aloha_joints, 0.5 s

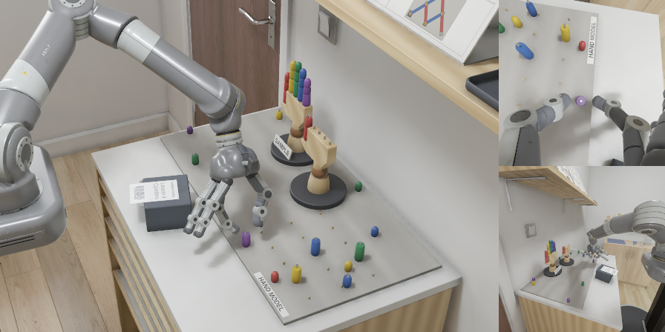R joints -58 67 -74 115 35 53 122, 543 -114 77, 0 -50 -87, -99 -11 6, 35, tips 0 -31 176, 30 125 157, 0 28 178, -30 125 157. Torso joints 734. Base. Camera 100 -1262 1127, 30 75 -59, 93 -37 0
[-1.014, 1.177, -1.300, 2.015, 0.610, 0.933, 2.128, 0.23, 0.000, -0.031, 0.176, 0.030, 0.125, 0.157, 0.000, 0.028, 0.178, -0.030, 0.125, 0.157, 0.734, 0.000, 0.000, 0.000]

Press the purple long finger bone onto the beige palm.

[-0.989, 1.226, -1.229, 2.018, 0.705, 0.858, 2.136, 0.13, 0.000, -0.023, 0.176, 0.030, 0.124, 0.157, 0.000, 0.019, 0.178, -0.030, 0.124, 0.157, 0.735, 0.000, 0.000, 0.000]
